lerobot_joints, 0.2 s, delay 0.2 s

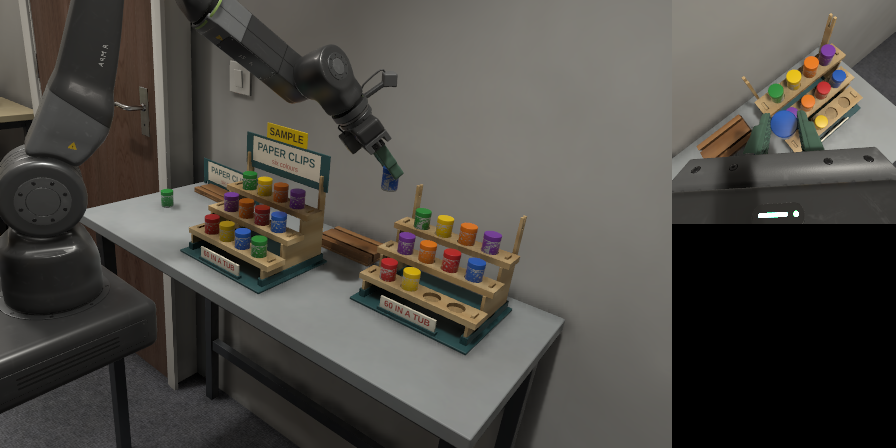R joints 21 27 97 -30 18 39, 572 -292 1086, 54 -37 -75, -57 -82 -1, 32. Torso joints 486. Base. Camera -241 -808 1358, 73 57 -38, 64 -76 9
{"j1.pos": 20.9, "j2.pos": 26.9, "j3.pos": 97.3, "j4.pos": -29.8, "j5.pos": 17.6, "j6.pos": 39.1, "grip.pos": 29, "t1.pos": 485.9, "forward.pos": 0.0, "left.pos": 0.0, "turn_left.pos": 0.0}

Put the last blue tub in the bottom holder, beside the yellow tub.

{"j1.pos": 30.0, "j2.pos": 30.4, "j3.pos": 89.0, "j4.pos": 13.9, "j5.pos": 20.4, "j6.pos": -19.0, "grip.pos": 26, "t1.pos": 485.9, "forward.pos": 0.0, "left.pos": -0.1, "turn_left.pos": 0.0}
